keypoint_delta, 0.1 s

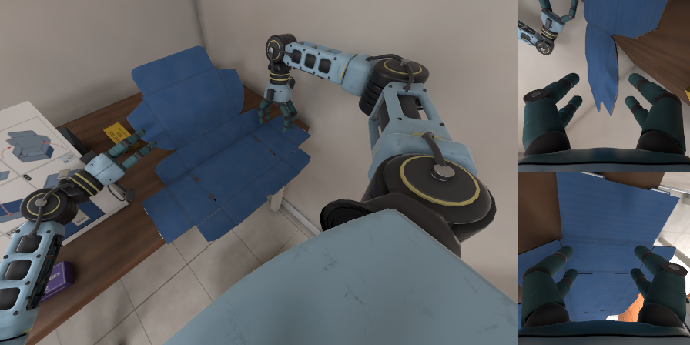R 60 462 528, -1 97 -25, 79 -14 -60, 80, tips 19 -48 131, 19 48 131, -19 49 131, -19 -48 131. L -311 385 355, 47 9 88, -68 67 30, 65, tips 19 41 131, 19 -40 131, -19 -40 131, -19 41 131. Base. Head -39 55. Camera 1292, 0 82 57, 100 0 0

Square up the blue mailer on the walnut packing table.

R500509515475487446521505522i500500501m500500501r500500500 L502506501492493504493494506t500500500i500500500m500500500r500500500 B500500500
